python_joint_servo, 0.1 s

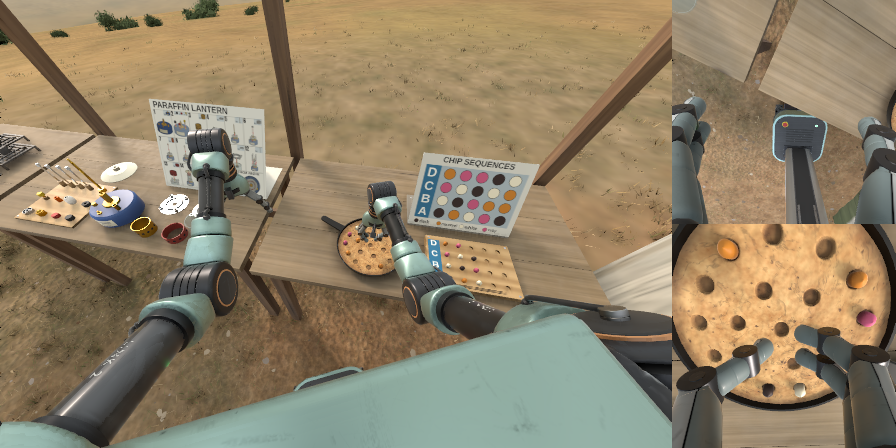R joints 27 3 69 3 -96 -67, 561 -262 85, 0 0 -100, 41 91 0, 18, tips 0 -18 145, 12 17 146, -12 17 146. L joints 48 -10 65 -8 -114 95, 628 151 267, 0 0 -100, 0 -100 0, 126, tips 0 75 145, 12 -74 147, -12 -74 147. Torso joints 859. Base. Camera 128 -18 793, 59 -14 -79, -23 -97 0
right.servo_j([0.468, 0.052, 1.212, 0.047, -1.678, -1.170])
right.gripper.move(0.018)
right.move_thumb(0.000, -0.018, 0.145)
right.move_index(0.012, 0.017, 0.146)
right.move_middle(-0.012, 0.017, 0.146)
left.servo_j([0.845, -0.181, 1.141, -0.133, -1.989, 1.654])
left.gripper.move(0.126)
left.move_thumb(0.000, 0.075, 0.145)
left.move_index(0.012, -0.074, 0.147)
left.move_middle(-0.012, -0.074, 0.147)
torso.move(0.859)
base.move(0.000, 0.000, 0.000)

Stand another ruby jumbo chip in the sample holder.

right.servo_j([0.541, -0.050, 1.082, -0.043, -1.619, -1.128])
base.move(0.000, 0.000, 0.001)
